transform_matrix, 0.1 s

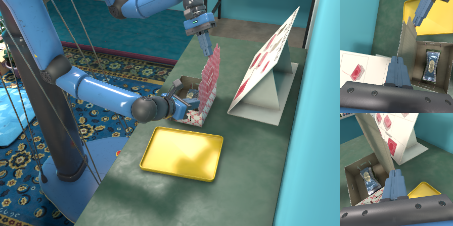R 553 -127 148, 51 75 -43, 83 -56 0, 0. L 568 16 260, 39 -46 -80, -87 9 -48, 0. Base. Camera 764 -1058 956, -23 71 -66, 96 26 -5
right matrix: 0.240 0.829 0.506 0.553 0.352 -0.560 0.750 -0.127 0.905 -0.002 -0.426 0.148; gripper: 0.000
left matrix: -0.294 -0.873 0.389 0.568 -0.881 0.090 -0.464 0.016 0.370 -0.480 -0.795 0.260; gripper: 0.000
base: 0.000 0.000 0.000

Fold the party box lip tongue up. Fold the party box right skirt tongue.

right matrix: 0.295 0.725 0.623 0.551 0.308 -0.689 0.656 -0.125 0.905 -0.002 -0.426 0.147
left matrix: -0.349 -0.788 0.507 0.566 -0.876 0.082 -0.476 0.016 0.333 -0.610 -0.719 0.258
